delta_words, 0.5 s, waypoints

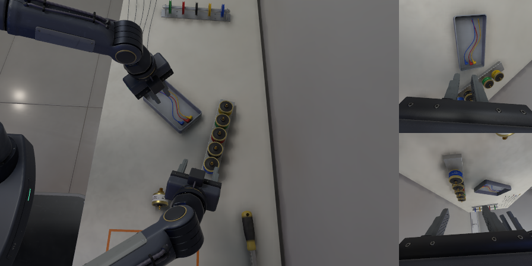R 49 714 276, 19 62 77, -97 0 24, 66. L -56 719 488, 28 96 7, 78 -27 57, 22. Camera 883, 6 88 46, 100 -7 0

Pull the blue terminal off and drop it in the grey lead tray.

done
